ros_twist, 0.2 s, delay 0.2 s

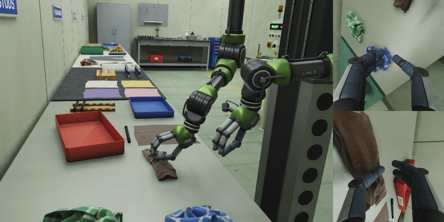R 426 3 872, 84 4 -54, 54 3 84, 16, tips 0 -17 145, 12 16 147, -12 16 147. L 270 206 971, 58 13 -81, -71 -41 -57, 17, tips 0 17 146, 12 -16 146, -12 -16 147. Base. Camera 609 937 1316, -21 -93 -29, -98 21 4

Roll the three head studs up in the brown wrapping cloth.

right_twist: {linear: {x: 0.002, y: 0.004, z: -0.001}, angular: {x: 0.00, y: 0.00, z: 0.00}}
right_gripper: {position: 0.017}
right_thumb: {thumb_x: 0.000, thumb_y: 0.000, thumb_z: 0.000}
right_index: {index_x: 0.000, index_y: 0.000, index_z: 0.000}
right_middle: {middle_x: 0.000, middle_y: 0.000, middle_z: 0.000}
left_twist: {linear: {x: 0.000, y: 0.000, z: 0.000}, angular: {x: 0.00, y: 0.00, z: 0.00}}
left_gripper: {position: 0.017}
left_thumb: {thumb_x: 0.000, thumb_y: 0.000, thumb_z: 0.000}
left_index: {index_x: 0.000, index_y: 0.000, index_z: 0.000}
left_middle: {middle_x: 0.000, middle_y: 0.000, middle_z: 0.000}
cmd_vel: {linear: {x: 0.000, y: 0.000}, angular: {z: 0.00}}
